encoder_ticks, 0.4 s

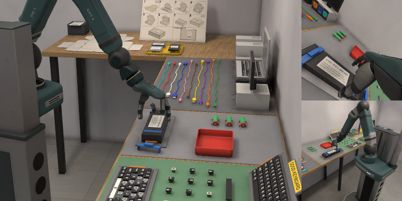R joints 83 18 133 -9 -1, 135 -459 70, 0 -2 -100, 14 -99 2, 57, tips 15 -2 124, 15 96 125, 7 44 74. Torso joints 625. Base. Camera -1256 -999 681, 87 35 -35, 37 -93 0
2987,2258,3556,1945,2040,57,15,-2,124,15,96,125,7,44,74,625,0,0,2048

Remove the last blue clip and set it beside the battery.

2854,2268,3550,1941,2156,58,15,-3,124,15,96,125,7,44,74,624,0,0,2048
